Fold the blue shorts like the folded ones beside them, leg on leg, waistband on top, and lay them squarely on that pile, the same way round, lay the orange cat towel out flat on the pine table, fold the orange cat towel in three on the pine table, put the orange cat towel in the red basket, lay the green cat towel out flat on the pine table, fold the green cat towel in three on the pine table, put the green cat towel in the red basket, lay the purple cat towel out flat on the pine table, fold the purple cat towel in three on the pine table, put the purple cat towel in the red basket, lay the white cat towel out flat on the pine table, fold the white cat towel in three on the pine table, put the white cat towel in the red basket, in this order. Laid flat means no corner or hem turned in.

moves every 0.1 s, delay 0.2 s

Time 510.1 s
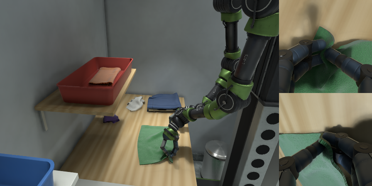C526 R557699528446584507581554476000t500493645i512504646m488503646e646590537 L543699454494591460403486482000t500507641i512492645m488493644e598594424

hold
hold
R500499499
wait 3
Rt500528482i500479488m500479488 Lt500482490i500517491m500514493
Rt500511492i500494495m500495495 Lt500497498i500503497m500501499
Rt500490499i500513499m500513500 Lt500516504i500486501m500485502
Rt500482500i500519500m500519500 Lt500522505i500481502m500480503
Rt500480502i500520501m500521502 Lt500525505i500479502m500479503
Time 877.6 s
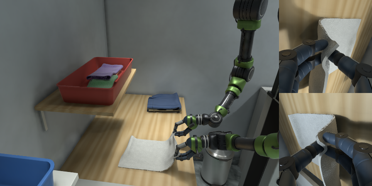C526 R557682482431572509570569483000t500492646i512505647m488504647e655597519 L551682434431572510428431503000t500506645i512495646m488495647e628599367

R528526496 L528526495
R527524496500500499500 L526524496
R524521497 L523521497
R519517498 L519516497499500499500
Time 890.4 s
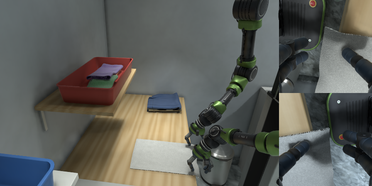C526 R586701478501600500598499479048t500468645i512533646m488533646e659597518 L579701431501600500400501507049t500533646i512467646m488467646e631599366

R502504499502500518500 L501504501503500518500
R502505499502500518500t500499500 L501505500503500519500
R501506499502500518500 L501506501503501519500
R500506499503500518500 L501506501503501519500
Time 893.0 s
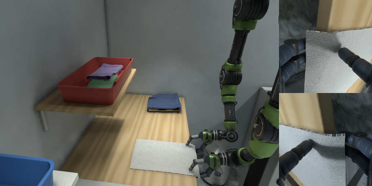C526 R581706479432572509571569483035t500474646i512526647m488527646e634601511 L575705431431572509428431503035t500526645i512474646m488474647e617602384

R503495499t500506500i500495500m500496500 L504496499t500496500i500505500m500505500
R503495499t500506500i500495500m500496500 L504496499t500496500i500505500m500505500
R503495499t500506500i500495500m500496500 L503495499t500496500i500505500m500505500
R504496499t500506500i500495500m500496500 L504495499t500496500i500505500m500505500
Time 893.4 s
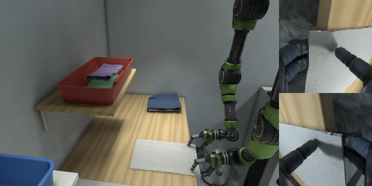C526 R582704478432572509571569483023t500481646i512521647m488522646e634601513 L576704431431572509428431503025t500522645i512479646m488480647e617602382

R504496499t500506500i500495500m500496500 L504495499t500496500i500505500m500505500
R504496500t500506500i500495500m500496500 L504496499t500496500i500505500m500505500
R504495499t500506500i500495500m500496500 L503496500t500496500i500505500m500505500
R504495499t500506500i500495500m500496500 L503496500t500496500i500505500m500505500
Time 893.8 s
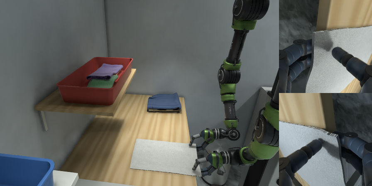C526 R583703478432572509571569483013t500487646i512516647m488518646e633601514 L577703430431572509428431503016t500518645i512484646m488485647e616602381

Rt500506500i500495500m500496500 L503496500t500496500i500505500m500505500
R502497500t500506500i500495500m500496500 L503497499t500496500i500505500m500505500
Rt500506499i500495500m500495500 L502498499t500496500i500505500m500505500
Ri500494499m500495500 Lt500496500i500505500m500505500
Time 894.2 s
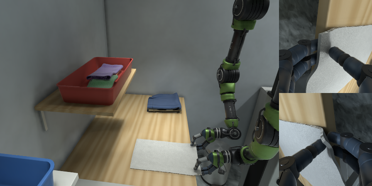C526 R584702478432572509571569483002t500493646i512511647m488514646e632601516 L578701430431572510428431503006t500513645i512490647m488490647e615602379

Rt500503499i500493499m500495500 Lt500496500i500505500m500505500
Ri500497499m500494500 Lt500495500i500505500m500506500
Rm500493499 Lt500495500i500506500m500506500
Rm500492499 Lt500498499i500503499m500503499
Rm500492498 Lt500485493i500513494m500513494
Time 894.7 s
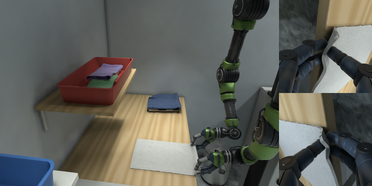C526 R584701478432572509571569483000t500493647i512510648m488510648e632601516 L578701430431572509428431503000t500510647i512494648m488495648e615602379

Rt500505498i500496498m500496498 Lt500472484i500523487m500523487
Rt500517491i500487494m500487494 Lt500465477i500529483m500529483
Rt500528483i500478489m500478489 Li500528483m500528483
Rt500535475i500471484m500471483
Ri500472485m500472484
hold
Rt500533477
R501500500
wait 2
R499495500500500497500 L498495500500500497500
R497488501499500493500 L496489500499500493500
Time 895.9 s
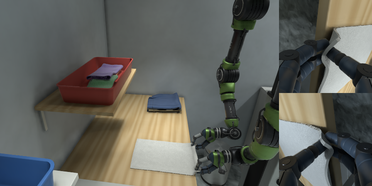C526 R585701478432572509571569483000t500495646i512507647m488508647e632601516 L578701430431572509428431503000t500508645i512497647m488497647e615602379

R492480502498501488500 L490481500498500488500
R488475502498501484500 L486476501498500484500
R484472502498500482500 L482473502497500482500
R482472503497500481500 L480472502497500481500
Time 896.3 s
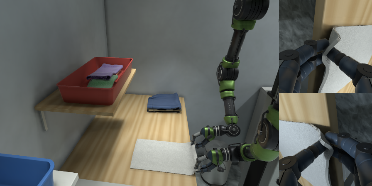C526 R584699478437577509575563482000t500495646i512507647m488508647e634599523 L577698430437577509423436504000t500508645i512497647m488497647e614601371

R479473504497500481500 L478474503497500481500
R476475504497500481500 L476476503498500481500
R473479504497499481500 L474479503498500480500
R472483504496499481500 L473483503498500480500
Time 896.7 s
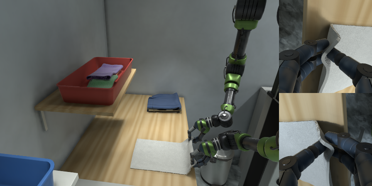C526 R578690479457590507588544480000t500495646i512507647m488508647e651595530 L571690431456590505410456505000t500508645i512497647m488497647e624597359

R471488504496500481500 L472488504497501480500
R472492505496500481500 L472493504497501481500
R472495505497500480500 L472496504497501480500
R472497504497499480500 L473497504497500480500
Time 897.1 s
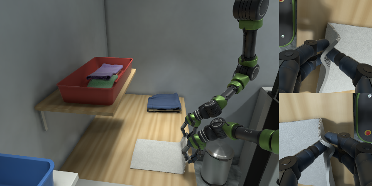C526 R570684480479598504595521479000t500496645i512507647m488508647e662596518 L563684432479598503402479506000t500507645i512497647m488497647e634598364

R473499504497499480500 L474498503497500480500
R473500504497499480500 L474499503497500480500
R473502504497499479500 L473502504497500480500
R472505503497499479500 L473506504497500480500
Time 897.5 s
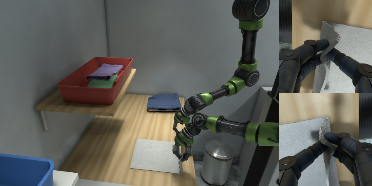C526 R561683481502600500598498478000t500496645i512507647m488508647e653600506 L554683434503600500400503506000t500507645i512497647m488497647e631601378

R473511503497500480500 L473511504497501480500
R473516504497500481500 L474516504497501481500
R474520504498500482500 L475519504497500482500
R475521504498500483500 L476521503497500483500
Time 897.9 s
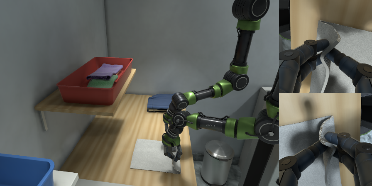C526 R551686482529596496593470480000t500496645i512507647m488508647e629602497 L544686435529596496405529506000t500507645i512497647m488497647e612602393

R479520503498500486500 L479520503498500486500
R482518502498500489500 L482518502498500488500
R487515501499500492500 L487515502499500491500
R491511501499500494500 L492510501499500494500
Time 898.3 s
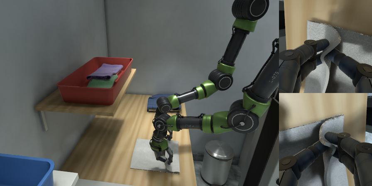C526 R543693483546589494586454481000t500496645i512507647m488508647e611600495 L537693436546589494411546506000t500507645i512497647m488497647e596599401

R496506501500500496500 L496506500t500468479
hold
L501500500500500500500
L501499500
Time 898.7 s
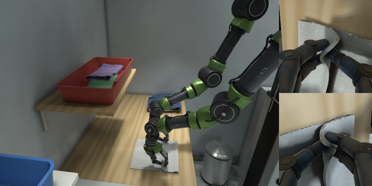C526 R539697484554584493582446481000t500496645i512507647m488508647e597595494 L533697437554584492416554505000t500507645i512497647m488497647e583593407

hold
hold
R499499499 L500499501
R498499498 L499499501
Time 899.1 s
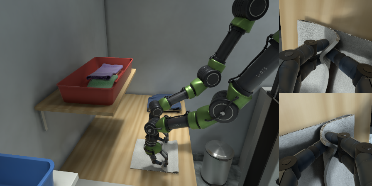C526 R540697484554584493582446481000t500496645i512507647m488508647e596595494 L534697437554584492416554505000t500507645i512497647m488497647e583593407

L499499502
hold
R500499499
hold
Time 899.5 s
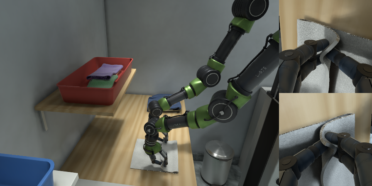C526 R539697483554584493582446481000t500496645i512507647m488508647e596594493 L533697437554584492416554505000t500507645i512497647m488497647e582593408

hold
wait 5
Rt500528481i500478487m500476486 L500499500t500472482i500523486m500523486
Rt500510492i500492494m500490493 Lt500488492i500507494m500507494
R500498500t500489499i500508499m500507498 L499499500t500508499i500488499m500488499
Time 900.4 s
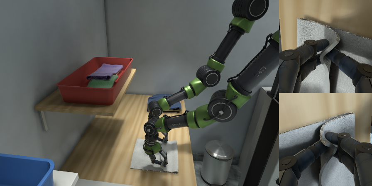C526 R539697483554584493582446481000t500496645i512507647m488508647e595594493 L533697437554584492416554505000t500507645i512497647m488497647e582593408

Rt500481501i500514501m500513500 Lt500516501i500482500m500483500
R499498500t500479502i500516501m500515501 L499498500t500518501i500481500m500480500
Rt500486501i500511501m500511501 Lt500512501i500487500m500487500
R499499500t500495500i500504500m500504500 L499498500t500504500i500495500m500494500
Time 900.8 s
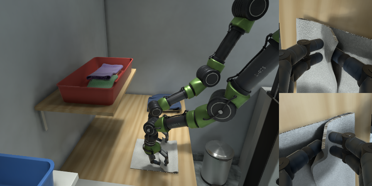C526 R538697483554584493582446481020t500481645i512518646m488518646e595594493 L532697437554584492416554505020t500520645i512482646m488483647e581592408

Rt500501500 Lm500499500
R499499500i500499500 L499499500i500501500
Lt500499500i500501500m500501500
R500499500
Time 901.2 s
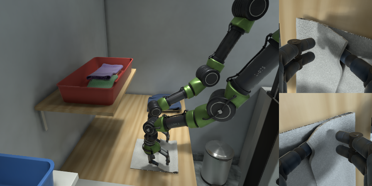C526 R538697483554584493582446481029t500476645i512523647m488523646e594594493 L532697437554584492416554505030t500524645i512477646m488477646e581592408

hold
hold
R497498501500500501500 L497498500500500501500
R492497501500500503500 L492497501500500502500
R485496502500500505500 L484496502501500505500
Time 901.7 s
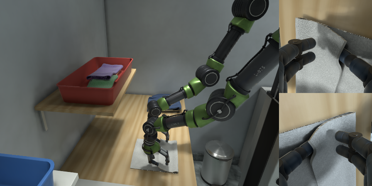C526 R537697483554584493582446481028t500477645i512522646m488523646e594593493 L531697438554584492416554505028t500523645i512478646m488478646e580592408

R481494503500500508500 L481494503501499507500
R482491503501500511500 L482491502502499511500
R488487503502500514500 L488486501502500513500
R499482502503500514500 L498482498502500515500
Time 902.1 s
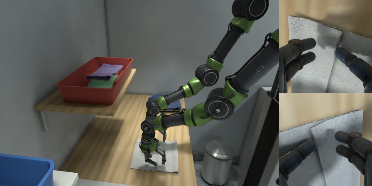C526 R531695484547588493586453481028t500477645i512522646m488523646e594594494 L525695439547588494412548505028t500523645i512478646m488478646e580592408

R509478501502500514500 L507478496502500514500
R517479501502500514500 L515480495502500515500
R522484500502500515500 L519484494502500515500
R525491498502500515500 L523490494502500515500
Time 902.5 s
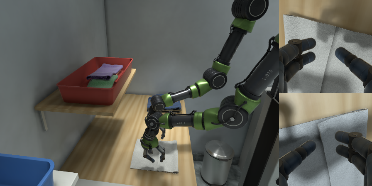C526 R531690485533594495592466480028t500477645i512522646m488523646e606598495 L524690438534594496406534506028t500523645i512478646m488478646e591597403

R527496497502500514500 L526495495502500513500
R528499496502500512500 L528499495502500512500
R529501496502500510500 L528502495502500511500
R528502496502500509500 L528503495502501510500
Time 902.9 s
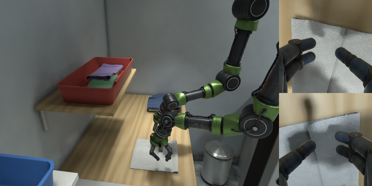C526 R538687485517599497596483479028t500477645i512522646m488523646e625602497 L532687436517598498402517506028t500523645i512478646m488478646e608601395

R528503496501500509500 L528504496501501508500
R525504496501500508500 L526504496501500507500
R523505497501500506500 L522504497501500506500
R518504498501500505500 L517503497501500505500
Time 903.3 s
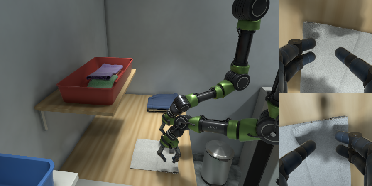C526 R549688483505600499598495479028t500477645i512522646m488523646e642602501 L542688435505600499400505507028t500523645i512478646m488478646e622602386

R513503498 L513503498501500504500
R508501499500500502500
hold
hold
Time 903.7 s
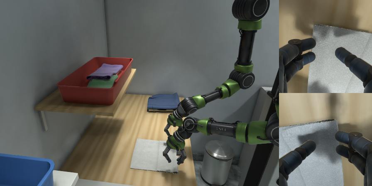C526 R553689483500600500598500479028t500477645i512522646m488523646e647601503 L547689434500600500400500507028t500523645i512478646m488478646e626602382

hold
R502502499t500495500i500505500m500504500 L503502500500500499500t500505500i500495500m500495500
R503505498500500499500t500489500i500511500m500510500 L505505500t500511500i500489500m500489500
R505509498500500498500m500510500 L507509500499500498500
R506512497t500493500 L507512500499500498500
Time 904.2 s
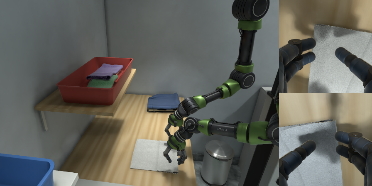C526 R554690483500600500598500479032t500475645i512524647m488524646e647601503 L547690434500600500400500507032t500525645i512476646m488476646e627602382

R506515498499500498500 L507514500499500497500
R505516498499500498500 L506515500
R504515499 L505515500
R503513499 L504513500
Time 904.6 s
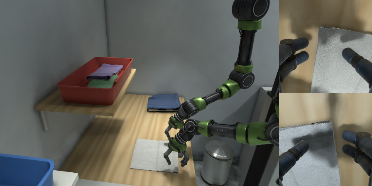C526 R555693482502600500598498479049t500467645i512533647m488533646e646601503 L549693434503600499400503507050t500534645i512467646m488467646e626602383

R503510499 L503510500
R502507500 L502507499
L501504500
L501502500
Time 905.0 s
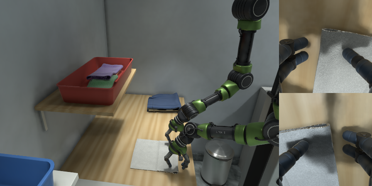C526 R556698481503600499598496479049t500466645i512533647m488533646e644602502 L550698434504600499400504507050t500534645i512467646m488467646e624602384

hold
hold
hold
R501501500 L501500500
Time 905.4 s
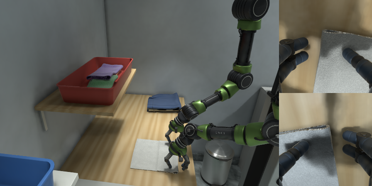C526 R556699482503600499598497479049t500466645i512533647m488533646e644602502 L550699434504600499400504507050t500534645i512467646m488467646e624602384

R501503500 L501503499
R501504500 L501504499
R501504500
R501503499 L501502500
hold
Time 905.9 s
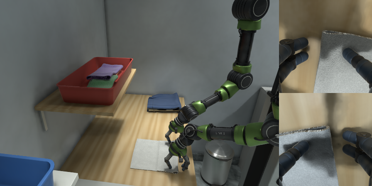C526 R557700482503600499598497479049t500466645i512533647m488533646e644602502 L550700434504600499400504507050t500534645i512467646m488467646e624602385

R501502500t500499500
Lt500500501
hold
hold
R504501499 L503500499
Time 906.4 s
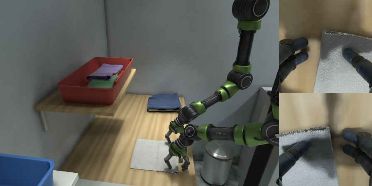C526 R557701482503600499598497479049t500466645i512533647m488533646e643602502 L550700434503600499400503507050t500534646i512467646m488467646e623602385

R508501499 L508501499
R516501498t500499501 L516501498
R524501496 L524501496
R530501495 L530501495
R533502495 L532501495
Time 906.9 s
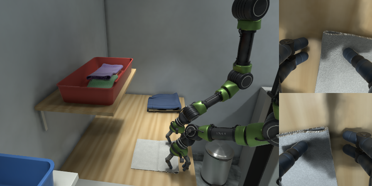C526 R558701481503600499598497479051t500465645i512533647m488533646e645601502 L552700434503600499400503507051t500535646i512467646m488467646e624602384

R534502495t500503500 L533501494
R534502496 L532501494
R533502496 L532501495t500499499
R533502496t500503500 L532502495t500498499
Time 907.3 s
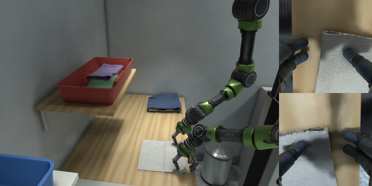C526 R569701479502600499598498479052t500464646i512533647m488533646e653600508 L563700432503600499400503507051t500535646i512467646m488467646e630601376

R532502496 L531501495
R530502496t500504499 L528501495
R525502497 L524501496
R519502497 L518501497
